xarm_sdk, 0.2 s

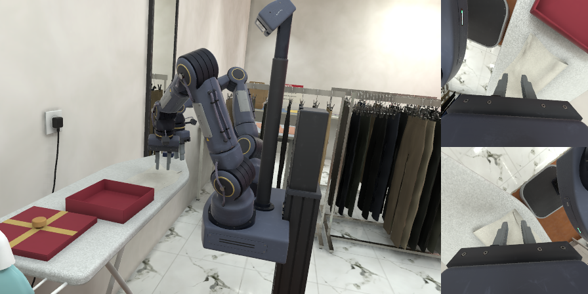R 365 -178 956, -11 -5 -99, -85 52 7, 28. L 361 24 969, 7 -17 -98, 94 34 1, 28. Base. Camera -74 1133 1339, 19 -96 -23, -97 -21 9
right.set_servo_cartesian([364.9, -177.6, 956.0, 176.1, -5.4, -120.8])
right.set_gripper_position(216)
left.set_servo_cartesian([360.6, 23.8, 968.6, 179.7, 10.6, 109.6])
left.set_gripper_position(219)
base.move(0.0, 0.0, 0.0)

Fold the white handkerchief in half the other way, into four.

right.set_servo_cartesian([389.6, -183.0, 959.2, 175.3, -7.8, -130.2])
left.set_servo_cartesian([358.3, -13.7, 967.9, 179.7, 10.6, 119.1])
base.move(-0.2, 0.1, 0.0)
